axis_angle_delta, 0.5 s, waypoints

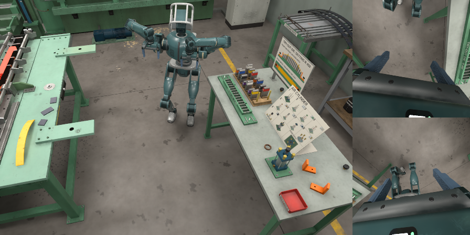R 377 -176 1152, 0 0 -100, 0 -100 0, 110. L 391 141 1114, 0 0 -100, 0 100 0, 110. Base. Camera 1970 409 2229, -66 -16 -73, -22 97 -1

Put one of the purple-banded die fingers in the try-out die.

right position: 0.1 0.0 0.0
left position: 0.1 0.0 0.0
base: 2.9 -1.7 4.3
